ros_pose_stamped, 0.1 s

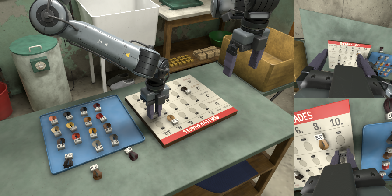R 235 -152 849, 0 0 -100, 6 -100 0, 23. L 388 62 1082, 0 0 -100, 0 -100 0, 94. Base. Camera 821 -481 1461, -70 35 -62, 45 89 1
right_pose: {position: {x: 0.2350, y: -0.1522, z: 0.8491}, orientation: {x: 0.999, y: 0.032, z: 0.001, w: 0.002}}
right_gripper: {position: 0.0231}
left_pose: {position: {x: 0.3884, y: 0.0624, z: 1.0819}, orientation: {x: -1.000, y: 0.000, z: 0.000, w: 0.000}}
left_gripper: {position: 0.0940}
base: {forward: 0.0000, left: 0.0000, turn_left: 0.000}

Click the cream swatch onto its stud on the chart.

right_pose: {position: {x: 0.2350, y: -0.1522, z: 0.8431}, orientation: {x: 0.999, y: 0.032, z: 0.002, w: 0.002}}
right_gripper: {position: 0.0001}
left_pose: {position: {x: 0.3883, y: 0.0625, z: 1.0818}, orientation: {x: -1.000, y: 0.000, z: 0.000, w: 0.000}}
base: {forward: -0.0001, left: 0.0001, turn_left: 0.000}
